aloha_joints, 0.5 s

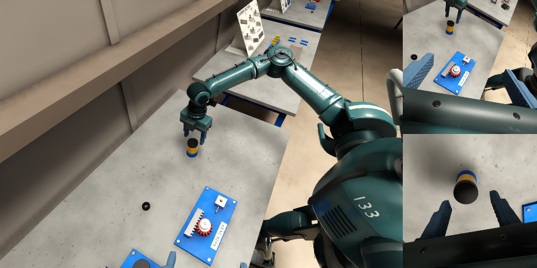R joints 107 40 -116 86 105 -75 -31, 525 -236 110, 1 3 -100, -95 32 0, 63. L joints 46 60 -11 106 -51 89 -35, 396 224 326, 3 -90 -44, -99 -8 9, 110. Torso joints 394. Base. Camera 419 304 736, 10 -67 -74, -97 -23 7
[0.801, 1.041, -0.190, 1.855, -0.897, 1.547, -0.610, 1.00, 1.872, 0.706, -2.032, 1.498, 1.840, -1.311, -0.540, 0.57, 0.394, 0.000, 0.000, 0.000]

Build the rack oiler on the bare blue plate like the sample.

[0.801, 1.041, -0.190, 1.854, -0.897, 1.548, -0.610, 1.00, 1.856, 0.707, -2.032, 1.485, 1.823, -1.307, -0.601, 0.57, 0.394, 0.000, 0.000, 0.000]
